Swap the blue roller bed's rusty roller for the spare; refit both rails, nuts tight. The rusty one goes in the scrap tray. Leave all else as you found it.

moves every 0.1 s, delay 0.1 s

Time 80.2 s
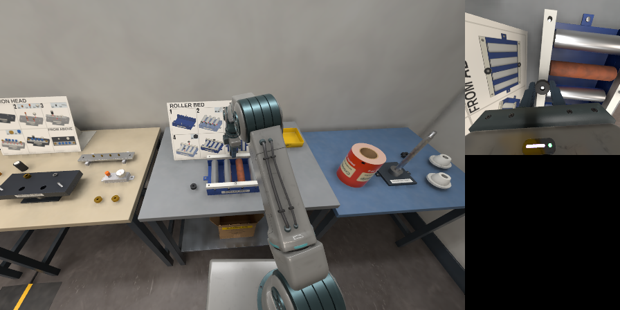C545 R502664413500600500545500411029e516559339

R499499499500440500500e521499505
R500499499500441500500
R500499499500441500500
R500499499500440500500
R500499499500440500500
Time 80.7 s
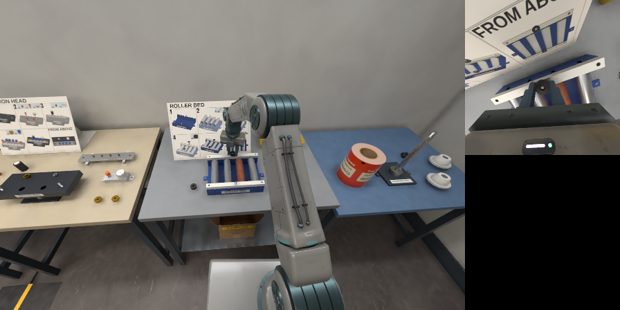C545 R501665413500600500599500488028e525559341

R500499499501440499500
R500499499501441499500
R500499499500441499500
R500499499500440499500
R500499499500440499500
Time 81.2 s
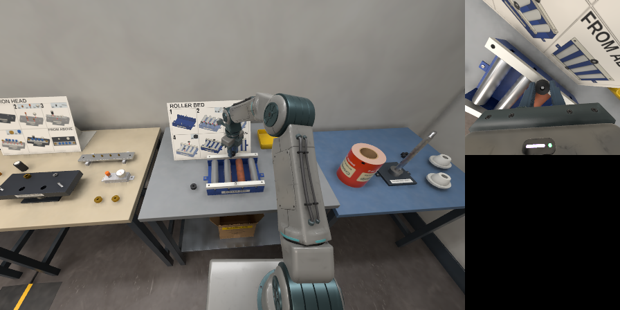C545 R501665413500600500557500582028e533561343

R500499500501440500500
R500499500501441500500e520509506
R500500500501441499500
R500500500501440500500
R500500500500440500500
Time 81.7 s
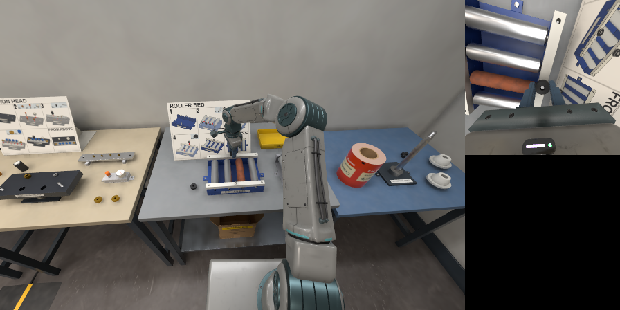C545 R501665412500600500453500588028e543565346

R500500500500440500500
R500500500501441500500
R500500500501441499500
R500500500500440499500
R500500500500444499500
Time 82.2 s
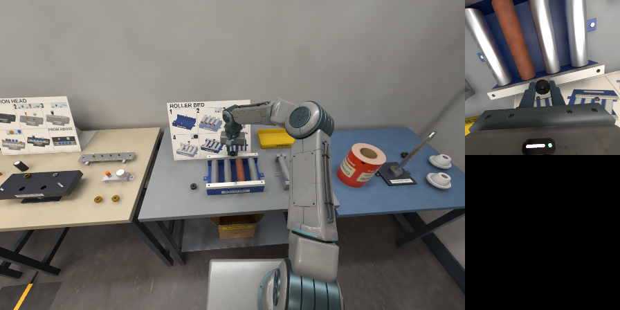C545 R501665412500600500401500488028e552572348

R500500500500464500500
hold
hold
hold
R500500500500502500516
R500500500500507500500e501501500
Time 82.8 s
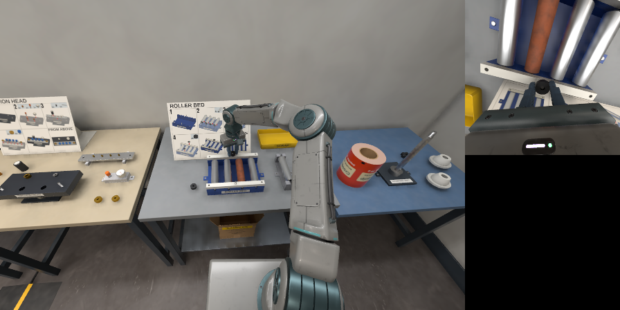C545 R501665412500600500409500458028e553573349

R500500500500526500500
R500500500500547501500
R499499500500558501500
R500499500500560500500
R500500501500560500500
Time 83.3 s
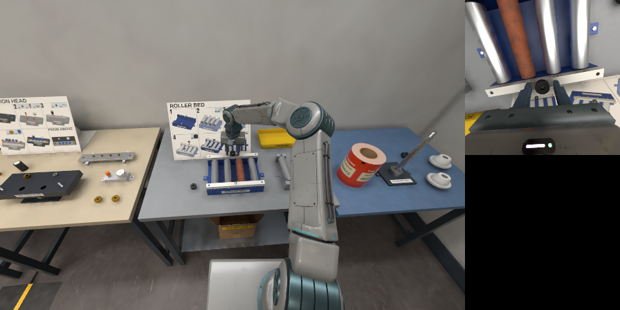C545 R501664412500600500403500526044e548569347

R500500500500559501500
R500499500500559501500e488491496
R501499499499560500500
R500500500499560500500
R500500500500560500500
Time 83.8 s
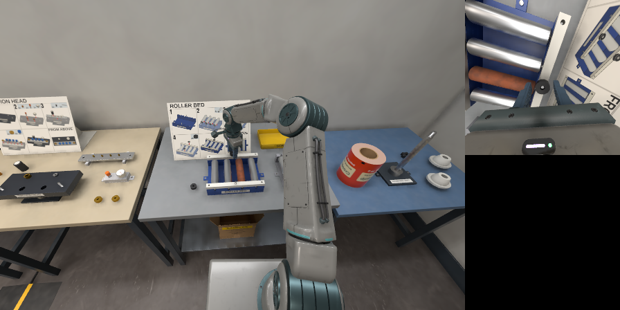C545 R501664413500600500467500595044e542565346

R500500500500559501500
R500499500500559501500
R500500500500560500500
R499499500500560500500
R500500499499559501500
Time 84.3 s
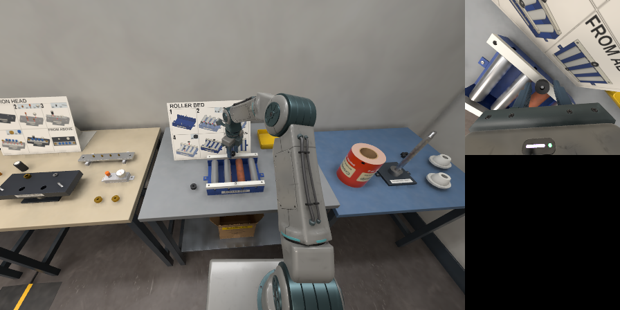C545 R501664413500600500569500573044e533561343

R501500500499559501500
R501500500500560500500
R499500500500560500500
R500500500500559501500
R501500500500559501500e486499496
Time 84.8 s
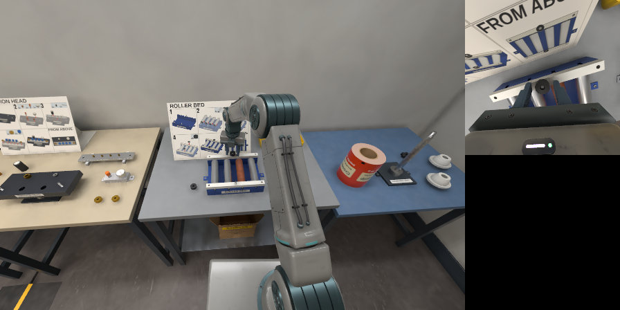C545 R501664413500600500596500472044e523559340

R500500499499560500500
R499500499499560500500
R500500500500559500500
R501500500500559501500
R501500500500560501500
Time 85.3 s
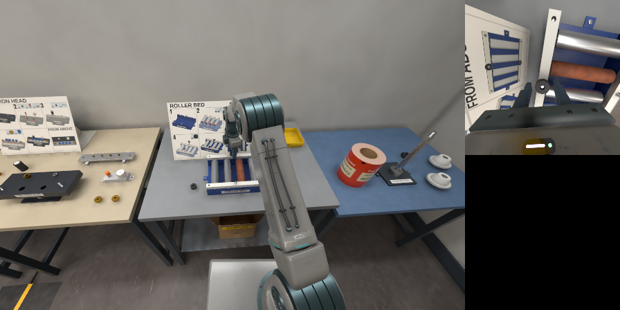C545 R501664413500600500510500400044e513559338

R500500500500560500500
R499500500500559500500
R500500500500559500500
R501500500499560500500
R500500500499556500500
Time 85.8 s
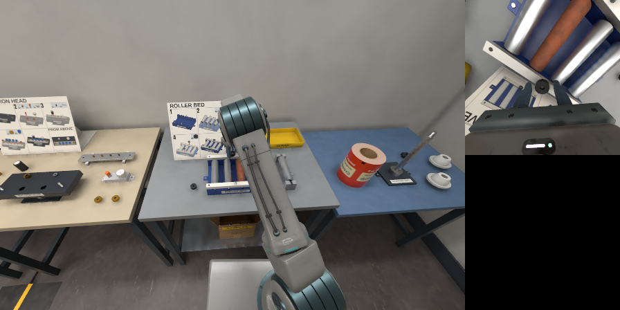C545 R502664413500600500416500446044e503562336

R500500500500535500500
R500500500500513500500
R501500500
hold
hold
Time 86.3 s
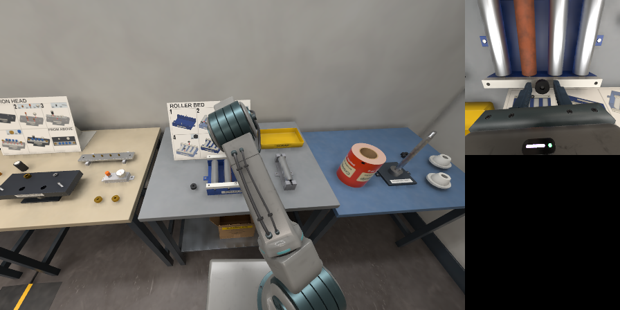C545 R501664413500600500401500485044e500563335

hold
R500500500500498500460
R500500500500493500460
R500500500501474500465
R500500500501453500500
R500500500500442500500
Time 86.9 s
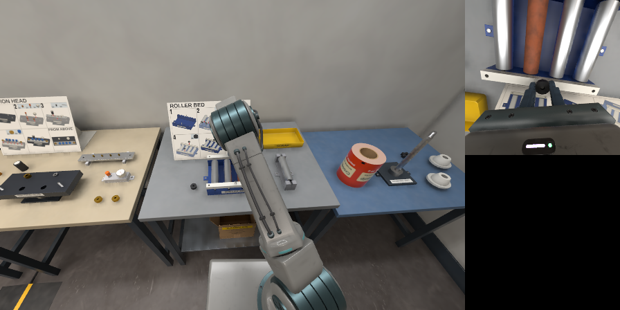C545 R501664413500600500413500451027e503562336

R500500500500440500500
R500500500501440500500
R500500500501440500500
R500500500501441500500
R500500500501441499500
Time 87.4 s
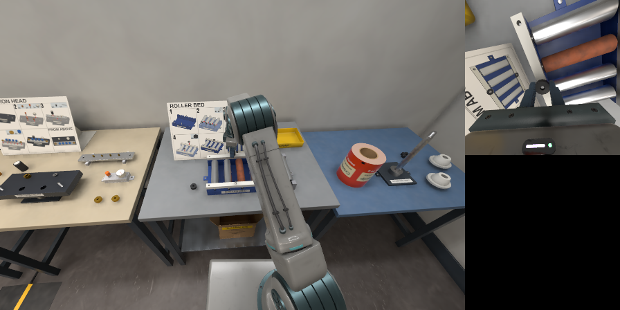C545 R501664413500600500504500400027e513560338

R500499500501440499500
R500499500501440500500
R500499500501440500500
R500499500501440500500
R500499499501441500500
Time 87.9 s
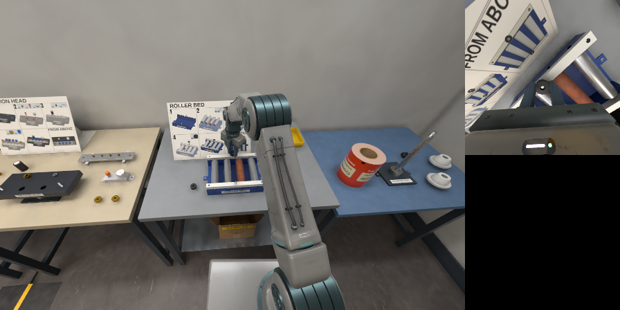C545 R501664413500600500590500457027e522559340

R500499499501441500500
R500499499501440500500
R500499499501440500500
R500499499501440500500
R500499499501440499500
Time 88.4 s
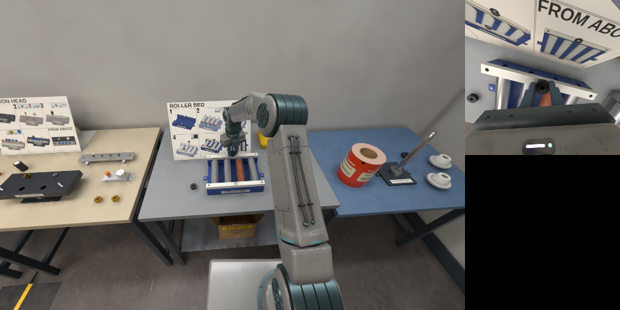C545 R501664413500600500586500551027e529560342

R500499499501441499500
R500499499500441499500
R500500500501440499500e519507506
R500500500501440499500
R500500500501440499500
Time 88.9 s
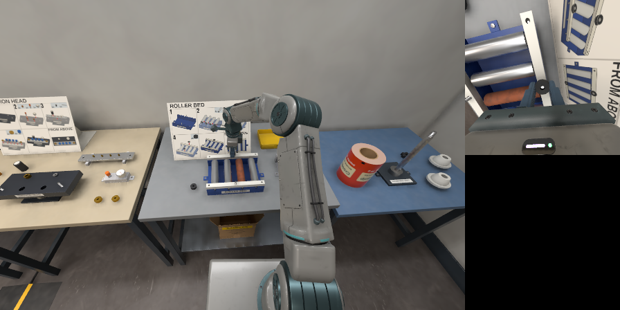C545 R501664413500600500494500600027e538563344

R500500500501441499500
R500500500501441500500
R500500500501440500500
R500500500501440499500
R500500500501440500500
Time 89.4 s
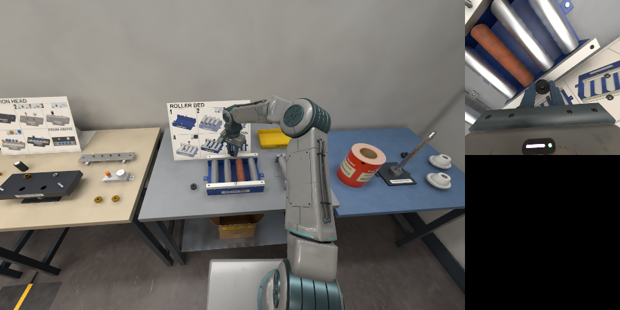C545 R501664412500600500409500541027e547568347

R500500500501440500500
R500500500501444500500e514512504
R500500500501465500500
R500500500501487500500
hold
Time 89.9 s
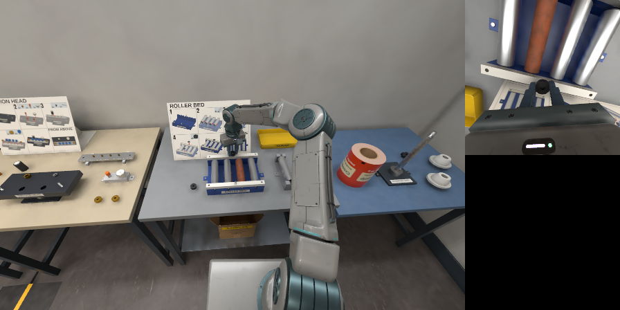C545 R501664412500600500409500458027e553573349

hold
R500500500500502500517
R500500500500507500500
R500500500501527500500
R500499500501547500500
R500499500500557501500
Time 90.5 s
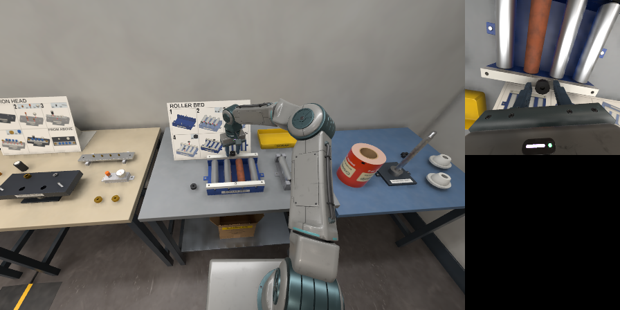C545 R501664412500600500404500474044e552572348

R500500500500559501500
R500500500500560501500e487491496
R499499500500560500500
R500500500499560500500
R500499500500560501500
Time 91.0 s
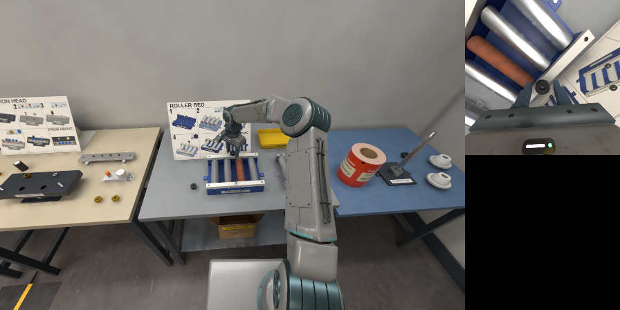C545 R501664413500600500430500572044e545566346

R500500500500560501500
R500500499499559501500
R500500500499559500500
R501500500500560500500
R500499500500560500500
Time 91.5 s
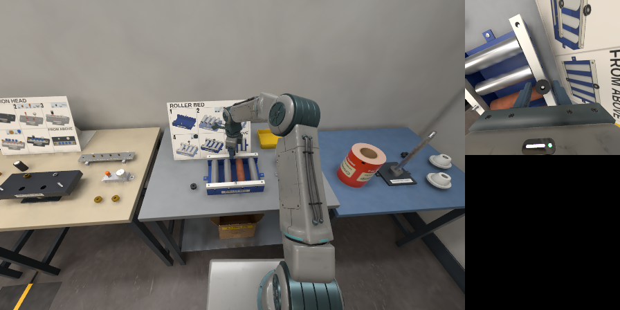C545 R501664413500600500542500591044e534561343

R500500500500559501500
R500500500500559501500
R500500499499560501500
R500499500499560500500e485498497
R500500500500559500500
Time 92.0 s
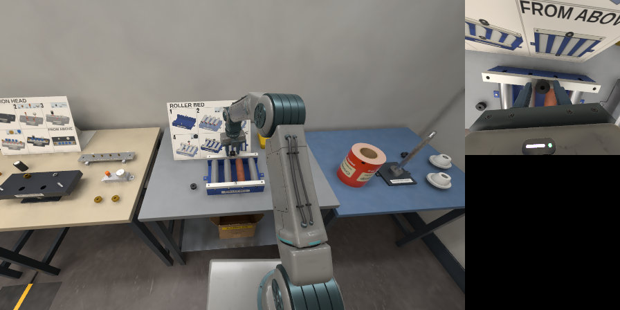C545 R501664413499600500599500516044e526559341

R501500500500559500500
R500500499500560501500
R500500500500560501500
R500500500499559500500
R500500500499559500500
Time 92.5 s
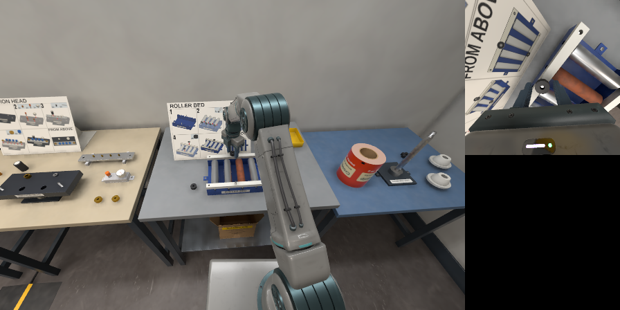C545 R501664413500600500550500414044e515559338

R500500500500560501500
R501500500500560501500
R501500500500559500500
R500500500500559500500
R499500500500560500500
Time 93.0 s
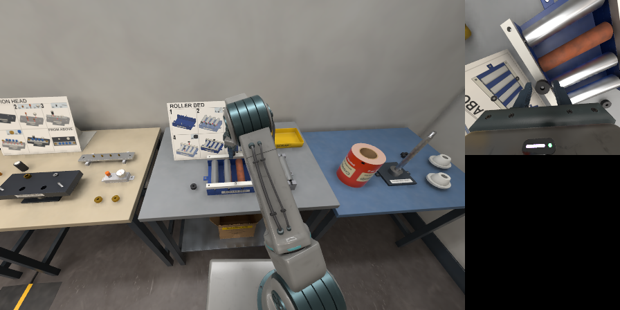C545 R502664413500600500447500415044e506561336

R500500500499560500500
R500501500499555500500
R501500500500535500500
hold
R500500500500502500500
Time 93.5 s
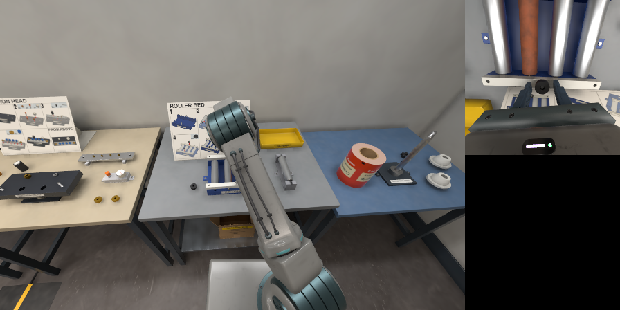C545 R502664413500600500401500485044e500563335

hold
hold
R501500500500498500460
R501500500500493500460
R500499500500473500465
